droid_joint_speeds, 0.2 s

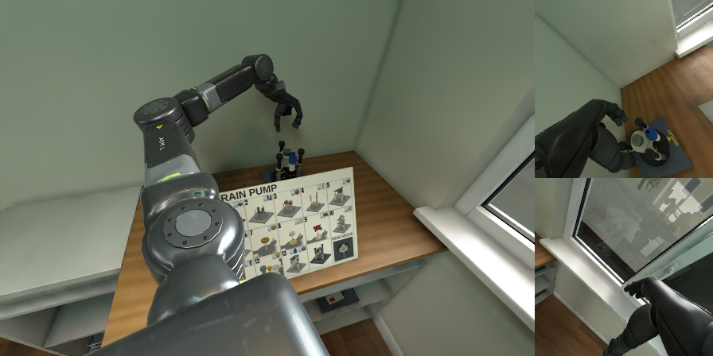R joints 107 49 -65 108 -100 103 -125, 441 -211 1308, 0 0 -100, 100 0 0, 96, tips 15 -12 123, 21 106 124, 4 106 125, -13 107 122, -28 104 102. L joints 86 95 -74 74 98 -66 -19, 378 671 1136, 0 0 -100, -100 -6 0, 55, tips 15 -12 124, 24 -81 125, 7 -82 125, -9 -40 66, -21 -39 60. Torso joints 385. Base. Head 65 41. Camera 26 78 1485, 32 69 -65, 91 -42 0

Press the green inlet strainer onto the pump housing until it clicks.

[0.00, 0.00, 0.00, 0.00, 0.00, 0.00, 0.00, 0.00, 0.000, 0.000, 0.000, 0.000, 0.000, 0.000, 0.000, 0.000, 0.000, 0.000, 0.000, 0.000, 0.000, 0.000, 0.000, -0.01, 0.02, -0.01, 0.04, 0.01, 0.02, 0.02, 0.43, 0.000, 0.000, 0.000, 0.000, 0.000, 0.000, 0.000, 0.000, 0.000, 0.000, 0.000, 0.000, 0.000, 0.000, 0.000, 0.000, 0.000, 0.000, 0.00, 0.00, 0.00]
